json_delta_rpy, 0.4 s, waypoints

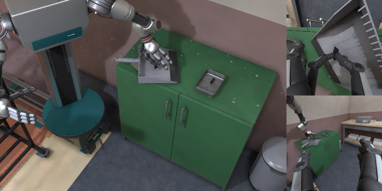R 567 -229 1112, 27 95 -16, 96 -27 -1, 126, tips 0 -75 145, 23 74 147, 0 74 147, -23 74 147. L 398 429 874, 37 19 -91, -80 -44 -41, 0, tips 0 11 144, 23 -82 143, 0 -6 145, -23 -83 142. Base. Camera 1496 -212 2180, -56 29 -78, 46 89 0

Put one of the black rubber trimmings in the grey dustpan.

{"right": {"position": {"x": 0.9, "y": 0.1, "z": -0.5}, "rotation": {"roll": 0.0, "pitch": 0.1, "yaw": 0.0}}, "left": {"position": {"x": -6.2, "y": -4.7, "z": -19.6}, "rotation": {"roll": -0.5, "pitch": 0.4, "yaw": -0.1}, "thumb": {"thumb_x": 0.0, "thumb_y": -2.5, "thumb_z": -1.4}, "index": {"index_x": 0.0, "index_y": -0.1, "index_z": -0.2}, "middle": {"middle_x": 0.0, "middle_y": 4.1, "middle_z": -1.8}, "ring": {"ring_x": 0.0, "ring_y": 0.3, "ring_z": 0.1}}, "base": {"forward": 0.0, "left": 0.1, "turn_left": 0.0}}
